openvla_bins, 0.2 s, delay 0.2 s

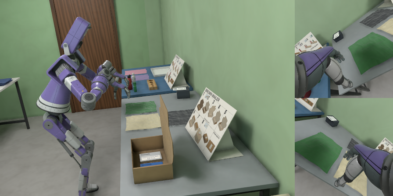R -193 -7 1984, 9 94 33, 99 -13 8, 82, tips 15 -1 125, 21 97 127, 4 95 125, -12 96 122. L -218 -97 2254, 9 94 33, -99 12 -8, 76, tips 15 -1 124, 21 -92 126, 4 -92 125, -13 -92 122. Base. Camera 779, -9 -94 -33

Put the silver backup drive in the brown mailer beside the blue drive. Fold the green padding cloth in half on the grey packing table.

150 129 136 128 130 129 133 128 134 128 128 120 128 128 122 128 128 122 128 152 132 124 128 129 129 124 128 127 128 128 131 128 128 130 128 128 130 128 128 128 128
